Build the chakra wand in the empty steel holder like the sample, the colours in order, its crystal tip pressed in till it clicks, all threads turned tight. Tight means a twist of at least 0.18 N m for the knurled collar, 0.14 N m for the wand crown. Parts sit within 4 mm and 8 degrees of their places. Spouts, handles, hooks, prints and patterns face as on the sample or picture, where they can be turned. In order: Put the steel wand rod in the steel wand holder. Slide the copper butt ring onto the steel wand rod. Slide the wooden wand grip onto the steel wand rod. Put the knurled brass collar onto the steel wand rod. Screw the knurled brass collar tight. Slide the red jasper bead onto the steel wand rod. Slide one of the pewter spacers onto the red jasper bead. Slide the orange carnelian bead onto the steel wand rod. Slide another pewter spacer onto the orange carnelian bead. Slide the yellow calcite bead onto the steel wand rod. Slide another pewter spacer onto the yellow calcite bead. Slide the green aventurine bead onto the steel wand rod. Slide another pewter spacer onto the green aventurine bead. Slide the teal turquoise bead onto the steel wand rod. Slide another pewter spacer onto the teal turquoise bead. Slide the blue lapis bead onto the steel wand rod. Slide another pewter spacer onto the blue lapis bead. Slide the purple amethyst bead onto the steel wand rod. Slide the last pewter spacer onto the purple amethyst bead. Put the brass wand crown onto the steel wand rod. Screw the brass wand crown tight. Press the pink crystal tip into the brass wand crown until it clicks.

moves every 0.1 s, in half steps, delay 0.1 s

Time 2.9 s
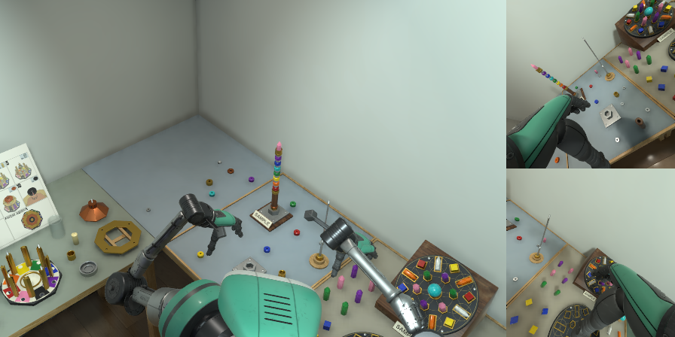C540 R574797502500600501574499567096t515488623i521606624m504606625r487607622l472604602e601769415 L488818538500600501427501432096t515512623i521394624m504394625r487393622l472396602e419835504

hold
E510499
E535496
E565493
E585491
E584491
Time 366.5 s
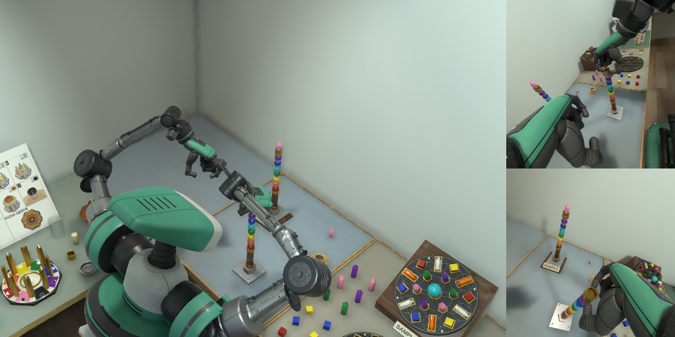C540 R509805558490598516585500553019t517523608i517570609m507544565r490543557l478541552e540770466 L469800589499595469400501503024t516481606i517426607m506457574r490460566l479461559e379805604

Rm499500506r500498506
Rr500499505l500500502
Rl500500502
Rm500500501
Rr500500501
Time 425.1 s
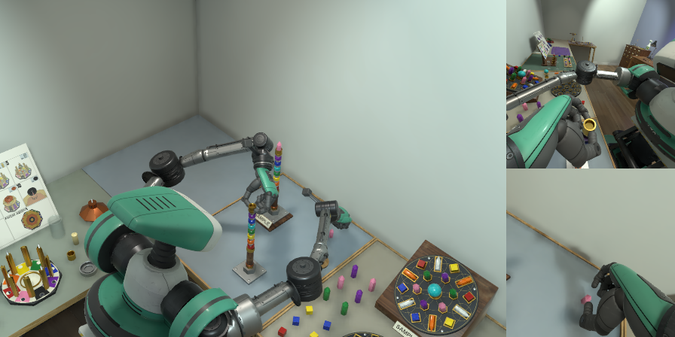C540 R581865601490599511573500568016t517525606i517569607m506544574r490540566l478539559e544810497 L507804558450571451430500572009t518471606i518437607m506457571r490460563l479461556e440803602

L499500499500524500500m500500497r500500497l500500498
L501500499500530500500t501485493i503515493m500500497r500500497l500500498
L501500499500530500500t499490495i502510496m500500497l500500498
L499500499501530499500t498492496i501508497m500500497r500499497l500499498
L499500499501530499500t498491495i502509497m500500497l500499498
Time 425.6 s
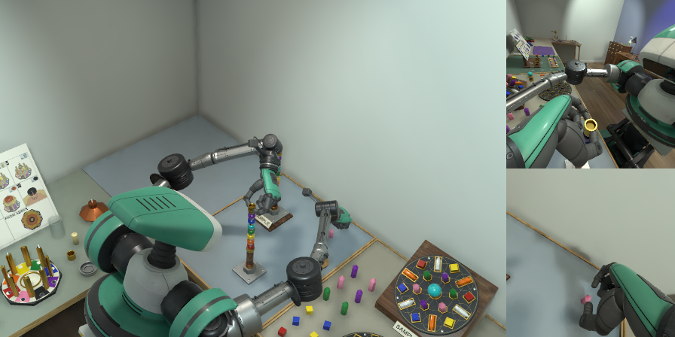C540 R581865601490599511573500568016t517525606i517569607m506544574r490540566l478539559e544810497 L507804558440571463448501585009t519471607i518437607m506457566r490460559l479460553e449803596

L500500497500528500500t499491496i502510496e532476470
L501502496500524503500t499489495i502512495m500499498r499499499l500499499e515442470
L500500500501518501500t500488495i502512494e503428472
Lt500490496i502509495m500498499r500499499
Lt500490495i502510495m500499500r500498499
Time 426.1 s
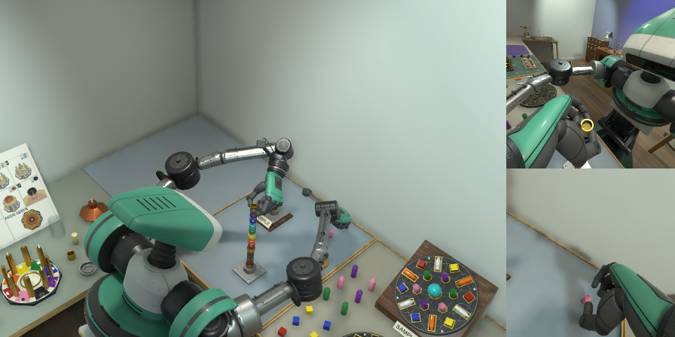C540 R581865601490599511573500568016t517525606i517569607m506544574r490540566l478539559e545810497 L507804558434571476466500594007t518469606i518439607m506456563r490459557l478459551e453793590

Lt500490495
Lt500488494i501511494
Lt500487493i502513493
Lt500492496i501508496
Lt500499499i500501499
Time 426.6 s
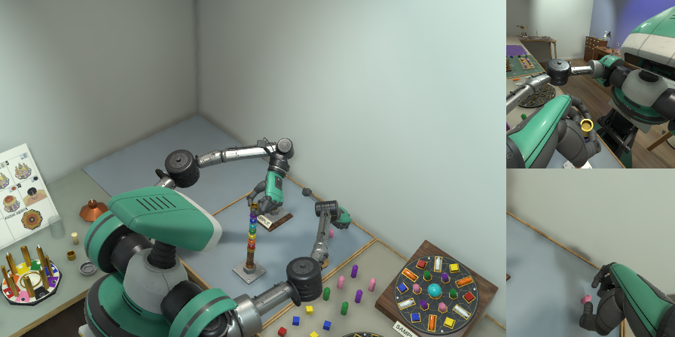C540 R581865601490599511573500568016t517525606i517569607m506544574r490540566l478539559e545810497 L507804558434571476467500594006t519468606i521440607m506454562r490457556l478458551e453792589

Lt500501500i499499500
Lt499502500i499498500
Lt499503500i499498500
Lt499503500i499498500
Lt499507500i499492499m500501503r500502502l500501501
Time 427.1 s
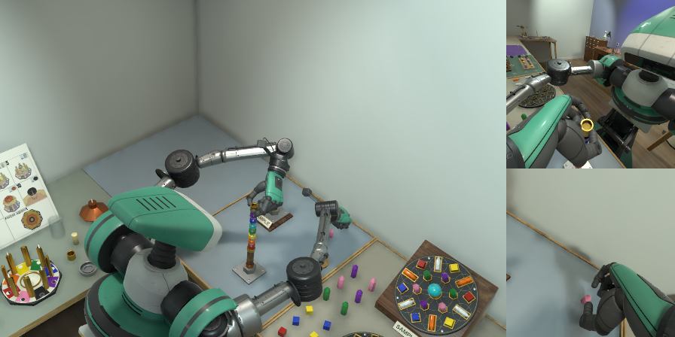C540 R581865601490599511573500568016t517525606i517569607m506544574r490540566l478539559e545810497 L507804558434571476467500594011t519472606i519437608m506455562r490457556l478458551e453792589

Lt498508501i499492500m500502507r500501504l500501503
Lt499504500i499494500m500502508r500502507
Lt499500500m500501507r500501506l501501506
Li499500500m500500505r500500504l500500504
Lr500500502
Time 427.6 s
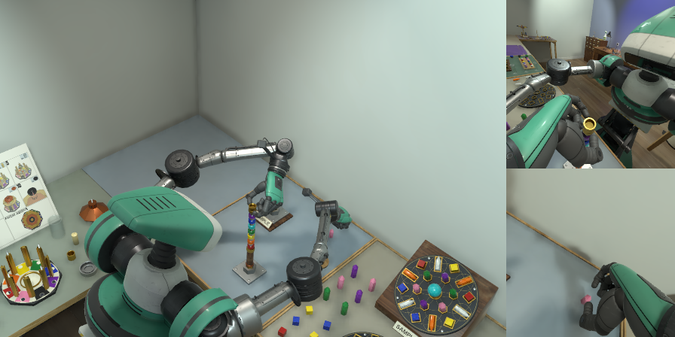C540 R581865601490599511573500568016t517525606i517569607m506544574r490540566l478539559e545810497 L507804558434571476466500594019t517477607i517429607m506457572r490459563l478460557e453792589

Lr500500502l500500502
Lm500500501
Lr500500502
hold
Ll501501501
L499500499500496500500
L499500499500486500500
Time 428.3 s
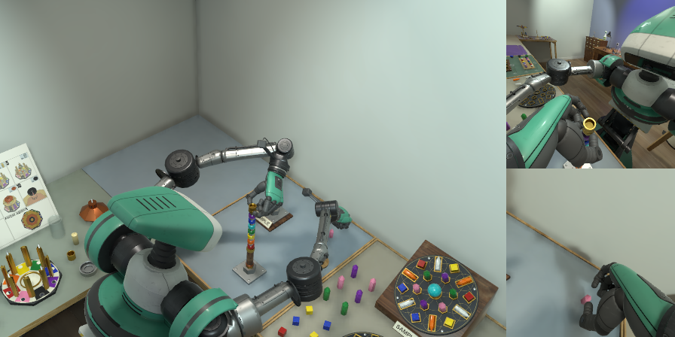C540 R581865601490599511573500568016t517525606i517569607m506544574r490540566l478539559e545810497 L507805558434571476466500594018t517476607i517429607m506457574r490459566l479461560e453792589

L499498499500472500500e465512533
L497498500500454500500e443530553
L496500501500446500500e430536557
L496498501500454500500e440532544
L499496499499470499500
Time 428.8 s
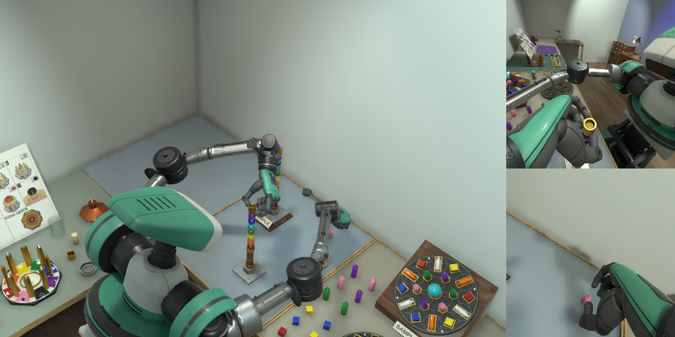C540 R581864601491599511573500568016t517525606i517569607m506544574r490540566l478539559e544810497 L507804558447571454435500576018t517476607i517429607m506457574r490459566l479461560e440798600

L500500497500486500500
hold
hold
hold
hold
hold
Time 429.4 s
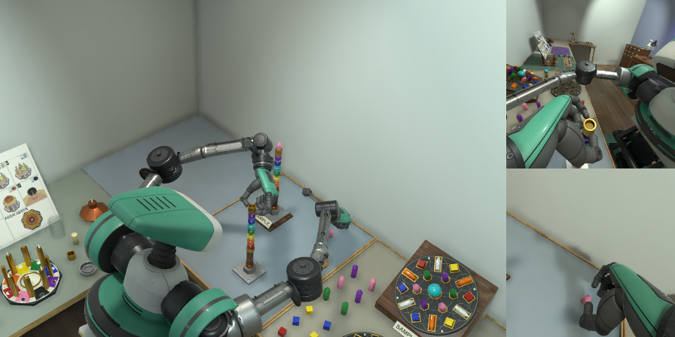C540 R581865601491599511573500568016t517525606i517569607m506544574r490540566l478539559e545810497 L507804557450571451430500572018t517476607i517429607m506457574r490459566l479461560e437799602

L501500501t500496500i500504501e503510500
L500498503t500495500e504518501
Li500505500e504518501
Li501506500
Li501506500
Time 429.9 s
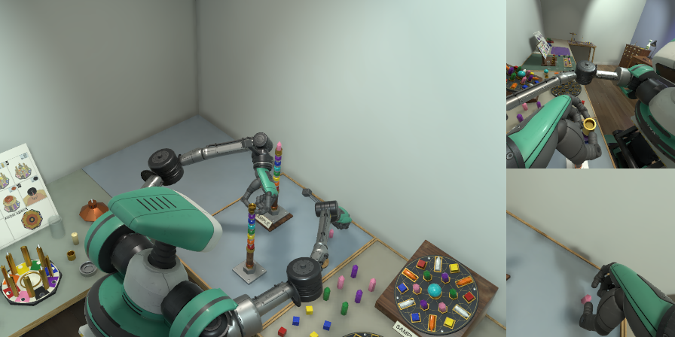C540 R581865601490599511573500568016t517525606i517569607m506544574r490540566l478539559e545810496 L507804558450571451430500572011t517472607i517435608m506457574r490459566l479461560e439802602

Li500501500
L500500500t501496498i501505497m500500499r500500499l500500499
Lt501489494i502511493m500500497r500500497l500500497
Lt501484492i503516490l501500497
Lt501485493i503515491m500500497r500500497
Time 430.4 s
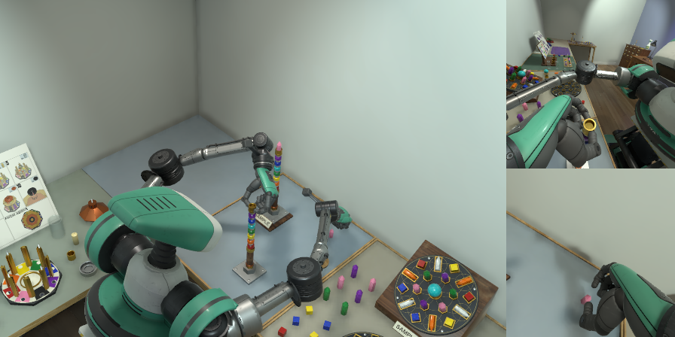C540 R581865601490599511573500568016t517525606i517569607m506544574r490540566l478539559e545810496 L507805558450571451430500572009t517471606i518437607m506457572r490459564l479461557e439802602

L499498499499512499500t502483493i504518491m500500497r500500497l501499497
L500498497499524499500m500500497
L503500497500530500500t502483492m500500497r500500497
L501500499500530500500m500500497r500500497l500500498
L499500499500530500500t501484492i503515491m500500497l500500498
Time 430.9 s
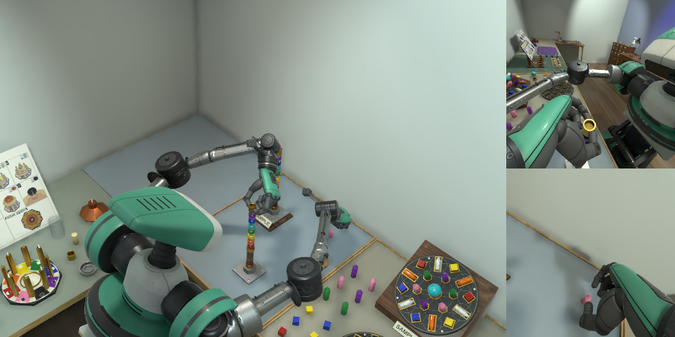C540 R581865601490599511573500568016t517525606i517569607m506544574r490540566l478539559e545810496 L507804558442571461445501583008t518471607i518438608m506457567r490459560l479460554e447802597

L499500499500530500500t500489495i502511495m500500497r500499497l500500498
L501500499501526499500t500493496i502508496m500500497l500499498e534486471
L501502496503524500500m500499498e520460472
L499502499501520501500t499492496r499499499e507432470
L499500501t498493497i501507497m500498499r499499499l500499499
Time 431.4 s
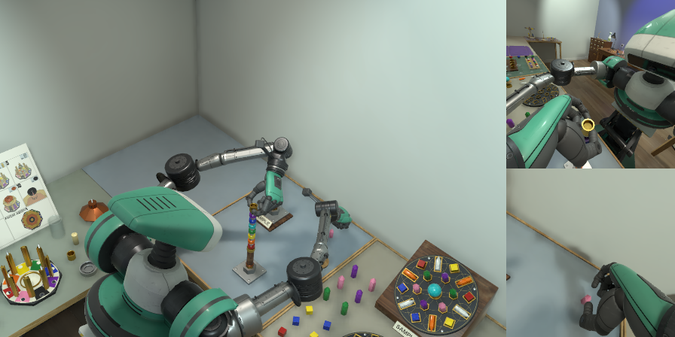C540 R581865601490599511573500568016t517525606i517569607m506544574r490540566l478539559e545810497 L507805558434571475465500594007t519469606i519439607m506456563r490458557l479459551e453794590

Li501508496
Lt499492496i501509496r500499499
Lt500490495i502511495
Lt500489494i502512494
Lt500487494i502514493
Lt500491495i501510495
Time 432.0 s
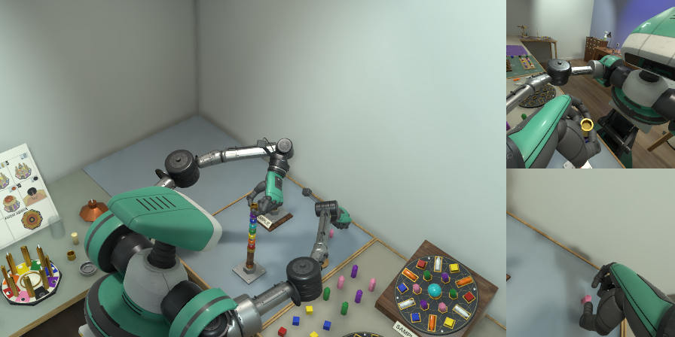C540 R581865601490599511573500568016t517525606i517569607m506544574r490540566l478539559e544810497 L507804558434571476466500594006t519468606i518439607m506454562r490457556l478458551e453792589

Lt500497499i501503499
L500500500t500501500i501499500
Lt499502500i500498500
Lt499503500i500498500
Lt499503500i500498500
Lt499506500i500494500m500500502r500501502l500501501
Lt499507501i499493500m500501506r500501504l500501503
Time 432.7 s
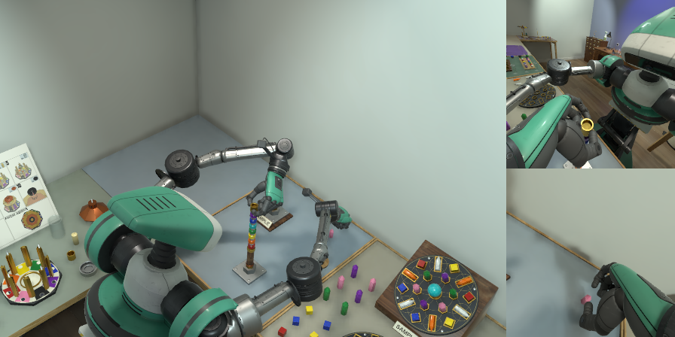C540 R581865601490599511573500568016t517525606i517569607m506544574r490540566l478539559e544810497 L507804558434571476466500594012t518472606i519436608m506454562r490457556l478458551e453792589

Lt499504500l500502506
Li499498500m500500506r500501506
Li499500500m500500505l500501502
Li499500500m500501505r500500503l501500502
Lm500501504r500500502
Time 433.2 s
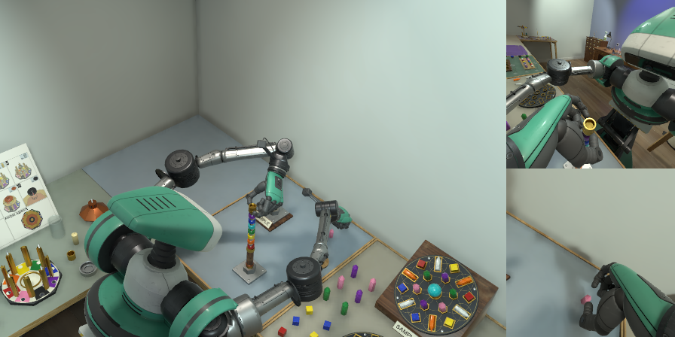C540 R581865601490599511573500568016t517525606i517569607m506544574r490540566l478539559e544810497 L507804558434571476466500594020t517477606i517430608m506455571r490459563l478461556e453792589

Lr500500502e499494499
Ll500500502
hold
Lr500501501
hold
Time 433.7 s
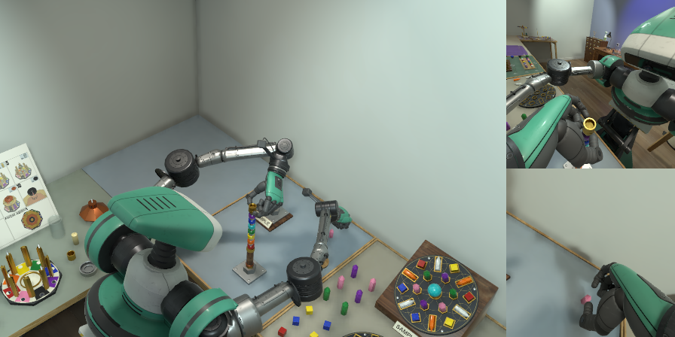C540 R581865601490599511573500568016t517525606i517569607m506544574r490540566l478539559e545810497 L507804558434571476466500594019t517477606i517430608m506456574r490459565l478461559e453791589

L499500499500490500500
L499500499500474500500e471516533
L497498500500456500500e447528551
L496498501500446500500e431538559
L496496501500452500500e437534547
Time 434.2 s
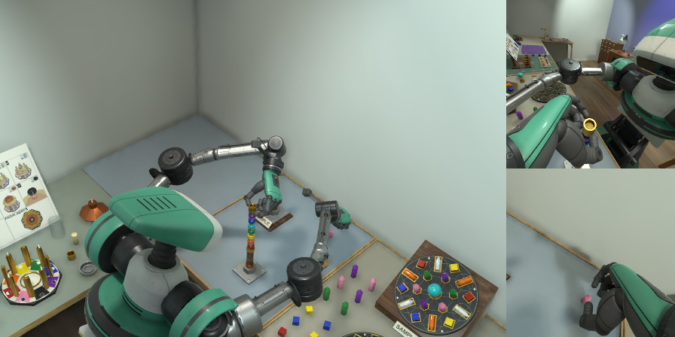C540 R581864601491599511573500568016t517525606i517569607m506544574r490540566l478539559e544810497 L507804558443571459442500582019t517477606i517430608m506456574r490460566l478461559e443796598

L499500499500466500500
L501498499500482500500
Le492510506
hold
hold
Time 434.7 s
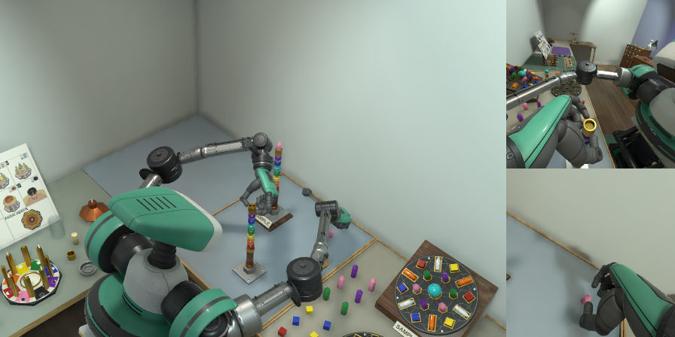C540 R581865601490599511573500568016t517525606i517569607m506544574r490540566l478539559e545810496 L507805557450571450430500571019t517477606i517430608m506456574r490460566l478461559e438800602

hold
L499498499
Lt500496500i501503500
L500498503t500495500i501505500
L500498506e503508500
Lt500497500i500505500e506514500
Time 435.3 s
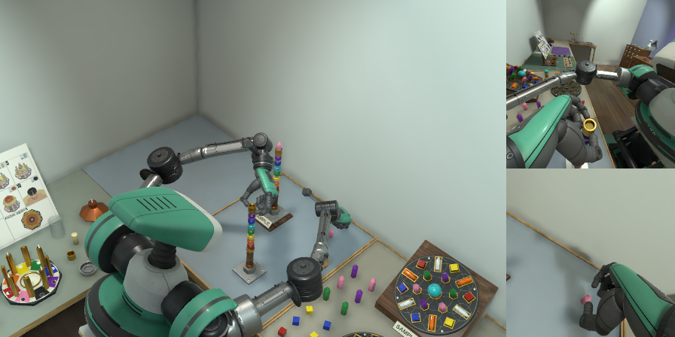C540 R581865601490599511573500568016t517525606i517569607m506544574r490540566l478539559e545810496 L507804557450571450430500571015t517474607i518432608m506456574r490460566l478461559e438800602

L500500500i500505500
Lt500498500i500505500
Lt500499499i501503499
L500500500t501492496i502508495m500500497r500499498l501500498
Lt501485493i503514492r500500497
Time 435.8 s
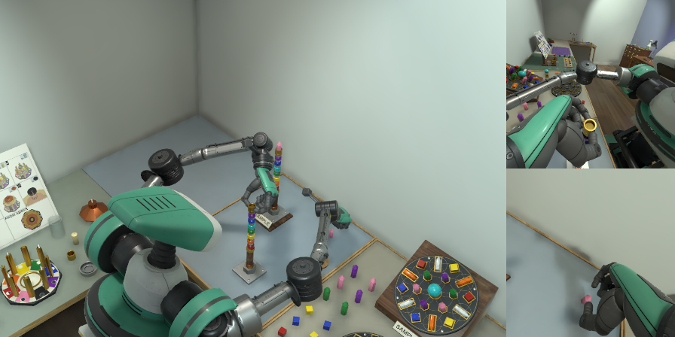C540 R581865601490599511573500568016t517525606i517569607m506544574r490540566l478539559e545810497 L507804558450571450430500571010t518472606i518437608m507456574r490460566l479461559e439802602

Lt501484492i503515491m500500497l501500497
L499500499499502499500t501482492i503518491m500500497r500500497
L499498499499514499500i502518490m500500497r500500497l500500498
L500498500500524500500m500500497r500500497l500500498
L503502497500530500500m500500497r500500497l500500498
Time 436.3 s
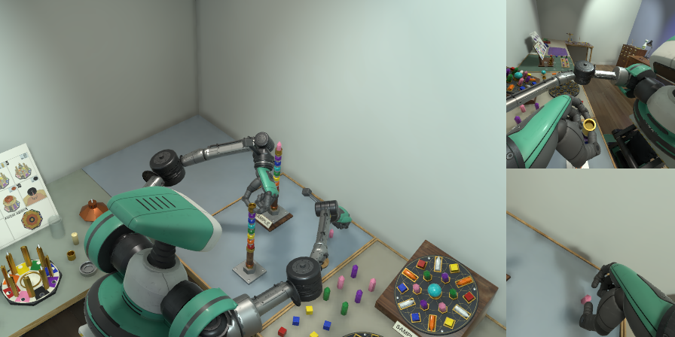C540 R581865601491599511573500568016t517525606i517569607m506544574r490540566l478539559e545810497 L507804558447571453434501575009t517470607i518437608m507456569r490460561l479460555e440802601

L503500497500532500500
L500500497501532499500m500500497r500499497l500499498
L499500499501530499500
L500500500500526500500t501483491m500500497l500499498e527484473
L501502496501524501500m500499498r499499499e518456470
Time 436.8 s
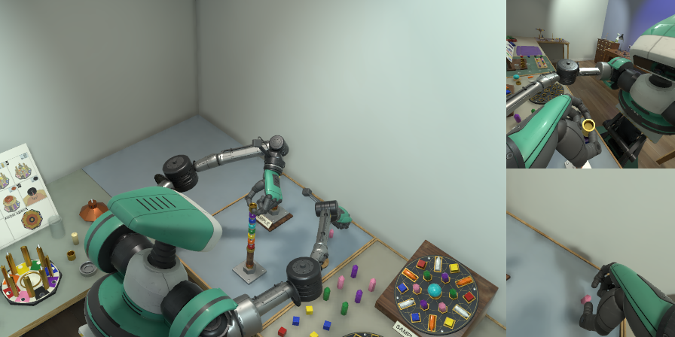C540 R581865601491599511573500568016t517525606i517569607m506544574r490540566l478539559e545810497 L507804558436571470459501591008t519470607i519438607m507456565r490459557l479459552e452800593

L500502497501520501500e508434469
L500500500t500483491i502516492m500499499l500499499e503450477
Lr500499499e498478490
hold
hold
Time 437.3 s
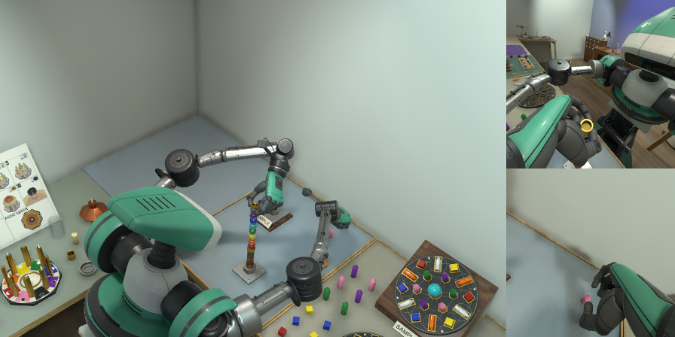C540 R581865601490599511573500568016t517525606i517569607m506544574r490540566l478539559e544810497 L507804558434571476467500594005t520468606i520442607m506454562r490458556l478458551e453791588

hold
Lt499488494i501510495r500499500
Lt499496498i500503498r500499500
Lt500501500i500499500r500501500
Lt500502500r500501500
Lt500503500i500499500
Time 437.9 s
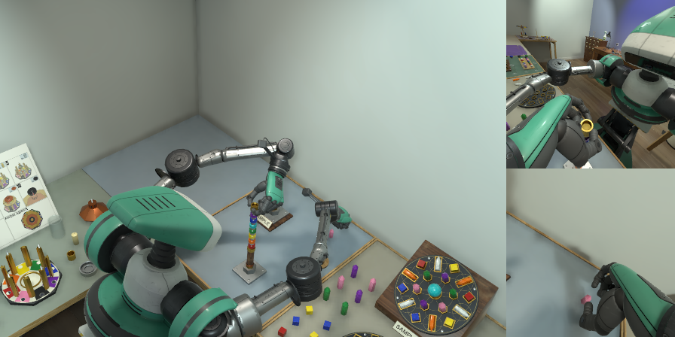C540 R581865601490599511573500568016t517525606i517569607m506544574r490540566l478539559e544810497 L507804559434571477467500594007t521470607i520440608m506454562r490458556l478458551e454791588

Lt499503499i500499499
Lt498506500i499492500m500500502r500501502l500501501
Lt496510500i498486500m500503505r500502503l501503503
Lt496509501i497489500m500501509r500501506l501502505
Lt498503499i498495500m500502508
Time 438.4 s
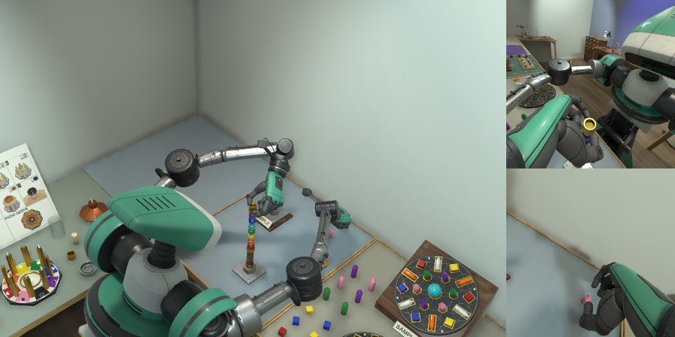C540 R581865601490599511573500568016t517525606i517569607m506544574r490540566l478539559e544810497 L507805559434571477467500594020t518478607i518430608m507456565r490460559l478460553e453791588

Lm500500506r500500503l500500502
Lt500498499m500500504r500500502l500500502
L497498500r500500502
L499492499r500500502
L497486497r500500502l500500502
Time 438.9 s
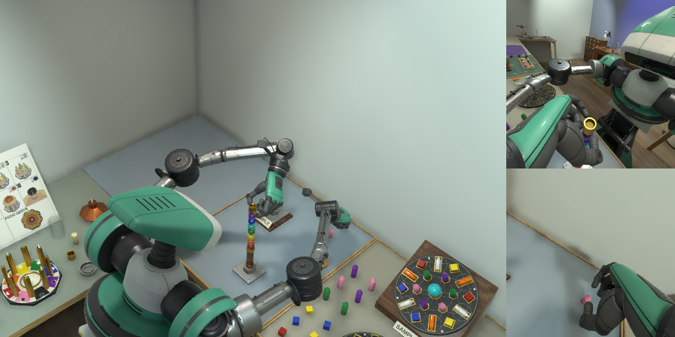C540 R581865601490599511573500568016t517525606i517569607m506544574r490540566l478539559e544810497 L507804559434571476467500594022t517479606i517427608m507457574r490460564l478461557e453790588

L497490497500498497500r500500502
L499496499
L500498500500500500500l501500501
hold
L499500499
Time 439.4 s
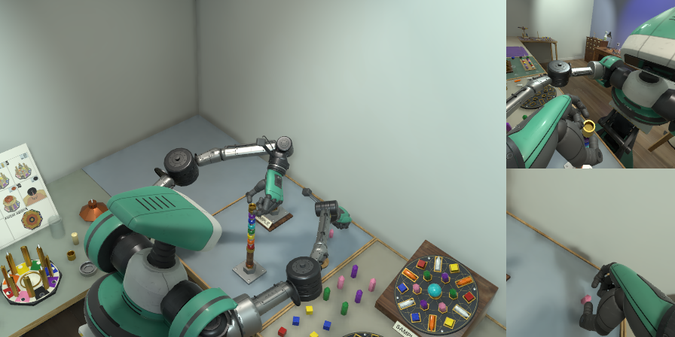C540 R581865601490599511573500568016t517525606i517569607m506544574r490540566l478539559e544810497 L507803558434572476466500594022t516479606i517427608m507457574r490460566l479461559e453790589

hold
hold
hold
L500500500500492500500t500499500i500501500e492510511
L500502500500480500500i499500500e479518527
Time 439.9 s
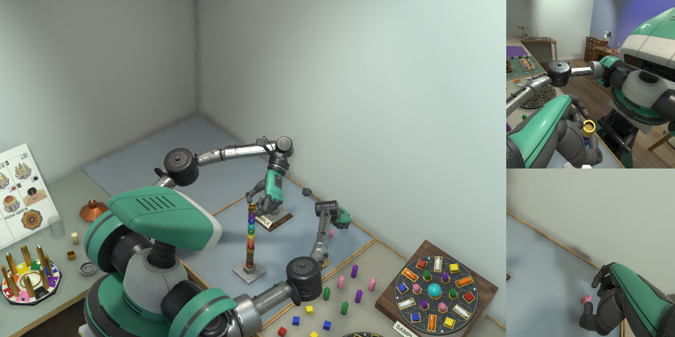C540 R581865601490599511573500568016t517525606i517569607m506544574r490540566l478539559e544810497 L507803558434572476466500594022t516479606i517427608m507457574r490460566l479461559e453790589

L499504501499466501500t500497499i500503499m500500499e459522541
L497504503500458503500t501495499i501505499m500500497r500500497l500500498e448528547
L497502503501462501500t501494499i501507498e452528540
L497504500500472500500t501494499m500500497r500500497l501500497
Lt500503501i500497501m500500503r500500502l500500502e483516514
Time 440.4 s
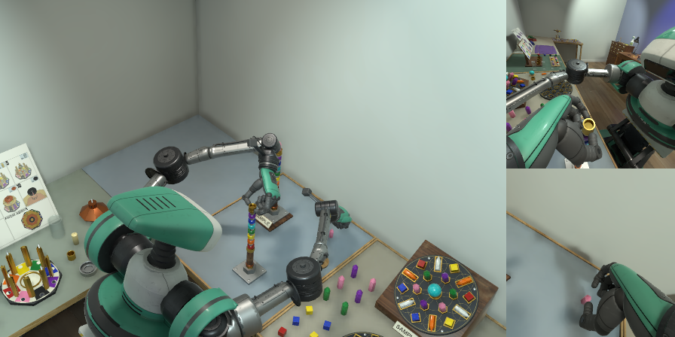C540 R580865601491599511573500568016t517525606i517569607m506544574r490540566l478539559e545810497 L507804558443571458440500580013t517473605i518433606m507457571r490460563l479461557e444796598

L501500499500496500500i499495502r500500502l500500502
hold
Lr500500501l500500501
hold
hold
L500498500t500497500i500503500
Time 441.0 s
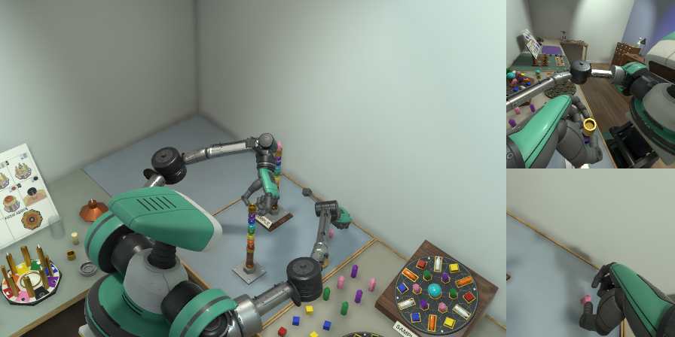C540 R581865601490599511573500568016t517525606i517569607m506544574r490540566l478539559e545810496 L507804558445571455437500578019t517477606i517429608m507457575r490460566l479461559e441798600

L501498501t500495500i500505500e504506499
Le506514500
Li500505500
Lt500498500i500505500
Li501505500
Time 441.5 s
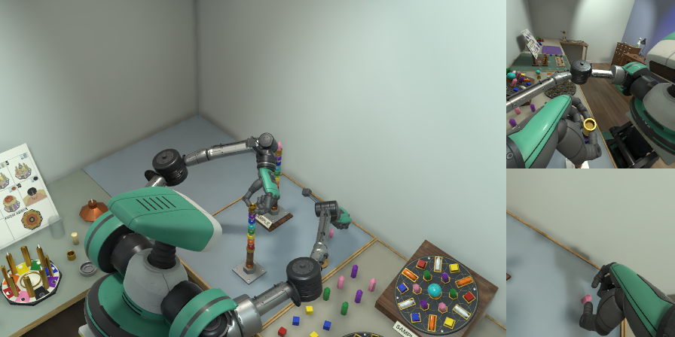C540 R581865601490599511573500568016t517525606i517569607m506544574r490540566l478539559e545810497 L507804558445571455437500578011t517472607i517435608m507457575r490460566l479461560e442800600

Lt500500499i500503498m500500499
Lt501492496i502508495m500500497r500500498l500500498
Lt502485493i503514492r500500497l501500497
Lt502484493i503514492m500500497
L499498499500514500500i503515493m500500497r500500497l501499497
L499498499500528500500t501489496i501512495m500500497r500500497
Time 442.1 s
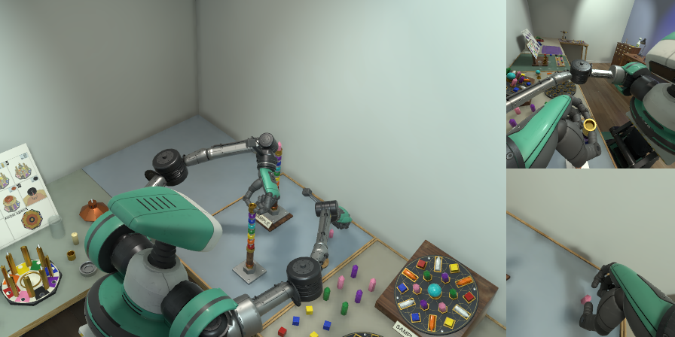C540 R581865601490599511573500568016t517525606i517569607m506544574r490540566l478539559e545810497 L507804558445571456437500578009t518471606i519437607m507457571r490460563l479461557e444800599

L503498497499534499500t501493497i500509496m500500497l500500498
L503500497500536500500t501493497m500500497r500500497l500500498e549492461
L500502497500534500500t501494497i501508497m500500497l500500498e536458460
L500502497500526500500t500492496i501509496m500500497r500499497l500499498e517440463
Lt499490495i501510496m500500497l500499498
